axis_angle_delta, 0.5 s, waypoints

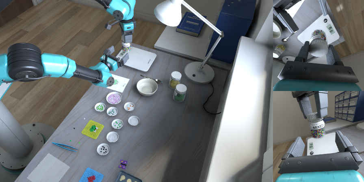R 703 325 859, 47 87 12, 88 -48 1, 94. L 734 388 922, 1 0 -100, -44 90 0, 52. Camera 921 -551 1615, -9 63 -77, 99 15 1

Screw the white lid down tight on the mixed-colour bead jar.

right position: 3.3 6.2 0.8; rotation: 0.19 -0.54 0.82 0.2; gripper: 4.5
left position: 0.0 0.0 0.0; gripper: 4.3
